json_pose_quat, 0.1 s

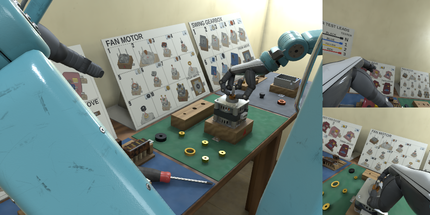R 429 -225 116, 2 45 -89, 100 3 4, 10, tips 19 29 107, 18 63 108, 7 45 62. L 357 351 372, 32 -80 -50, -95 -30 -13, 96, tips 15 12 123, 21 -106 124, 4 -106 125. Base. Camera 6 528 484, 62 -65 -43, -72 -69 2
{"right": {"position": [0.429, -0.225, 0.116], "rotation": [0.155, -0.676, -0.699, -0.175], "gripper": 0.010, "thumb": [0.019, 0.029, 0.107], "index": [0.018, 0.063, 0.108], "middle": [0.007, 0.045, 0.062]}, "left": {"position": [0.357, 0.351, 0.372], "rotation": [0.249, 0.680, -0.537, 0.433], "gripper": 0.096, "thumb": [0.015, 0.012, 0.123], "index": [0.021, -0.106, 0.124], "middle": [0.004, -0.106, 0.125]}, "base": [0.000, 0.000, 0.000]}

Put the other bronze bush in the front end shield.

{"right": {"gripper": 0.016, "thumb": [0.018, 0.025, 0.107], "index": [0.017, 0.069, 0.108], "middle": [0.007, 0.044, 0.067]}}
